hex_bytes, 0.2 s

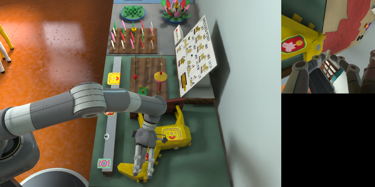R -24 1145 517, -28 70 -66, 15 -64 -75, 14, tips 0 -20 176, 30 125 156, 0 17 178, -30 125 157. Base. Camera 1266, -1 78 63, 100 1 0

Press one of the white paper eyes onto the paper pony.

85581686085378C843E97800800800800800800800800800800800800800800800
